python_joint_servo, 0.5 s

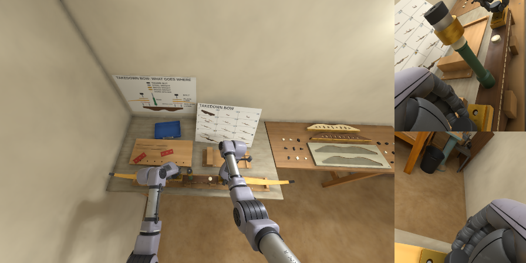R joints 31 -8 48 12 -112 -149, 441 -175 116, 0 0 -100, -91 41 0, 27, tips 16 25 124, 22 68 125, 5 67 125, -11 40 59, -27 37 54. L joints 3 -8 90 23 -72 -56, 454 136 116, 0 0 -100, -62 79 0, 28, tips 14 -25 124, 22 -68 126, 5 -67 125, -11 -41 60, -27 -38 54. Torso joints 719. Base. Head 0 58. Camera 229 0 968, 53 0 -85, 0 -100 0
right.servo_j([0.547, -0.136, 0.838, 0.208, -1.951, -2.598])
right.gripper.move(0.027)
right.move_thumb(0.016, 0.025, 0.124)
right.move_index(0.022, 0.068, 0.125)
right.move_middle(0.005, 0.067, 0.125)
right.move_ring(-0.011, 0.040, 0.059)
right.move_little(-0.027, 0.037, 0.054)
left.servo_j([0.059, -0.132, 1.577, 0.394, -1.250, -0.978])
left.gripper.move(0.028)
left.move_thumb(0.014, -0.025, 0.124)
left.move_index(0.022, -0.068, 0.126)
left.move_middle(0.005, -0.067, 0.125)
left.move_ring(-0.011, -0.041, 0.060)
left.move_little(-0.027, -0.038, 0.054)
torso.move(0.719)
base.move(0.000, 0.000, 0.000)
head.move(0.000, 1.011)

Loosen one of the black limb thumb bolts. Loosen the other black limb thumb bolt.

right.servo_j([0.521, -0.115, 0.901, 0.289, -1.943, -2.465])
right.gripper.move(0.041)
right.move_thumb(0.015, 0.017, 0.124)
right.move_index(0.023, 0.073, 0.125)
right.move_middle(0.005, 0.074, 0.125)
right.move_ring(-0.011, 0.040, 0.064)
right.move_little(-0.027, 0.037, 0.058)
left.servo_j([0.097, -0.110, 1.543, 0.458, -1.323, -1.103])
left.gripper.move(0.040)
left.move_thumb(0.014, -0.019, 0.125)
left.move_index(0.023, -0.075, 0.126)
left.move_middle(0.005, -0.073, 0.125)
left.move_ring(-0.011, -0.040, 0.064)
left.move_little(-0.027, -0.037, 0.059)
